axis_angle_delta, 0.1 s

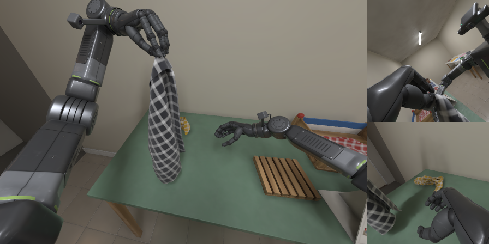R 532 -59 202, -36 68 -64, 88 47 0, 50, tips 15 14 124, 21 79 126, 4 79 125, -12 80 121, -28 81 109. L 441 160 562, -23 -64 -73, 25 69 -68, 0, tips 16 -42 124, 22 -51 126, 3 -46 126, -12 -47 121, -27 -48 109. Base. Head 12 38. Camera 79 18 636, 77 16 -62, 21 -98 0

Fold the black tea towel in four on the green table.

right position: 0.0 0.0 0.0; rotation: -0.09 -0.46 -0.88 0.1; gripper: 5.0; thumb: 0.0 0.0 0.0; index: 0.0 -0.1 0.0; middle: 0.0 0.0 0.0; ring: 0.0 0.0 0.0; little: 0.0 0.0 0.0
left position: 0.0 0.0 0.0; rotation: 0.98 -0.22 -0.03 0.1; gripper: 0.0; thumb: 0.1 -1.2 -0.4; index: -0.2 1.2 -0.5; middle: 0.1 0.3 -0.2; ring: 0.0 0.0 0.0; little: 0.0 -0.1 0.0
base: 0.0 0.0 0.0
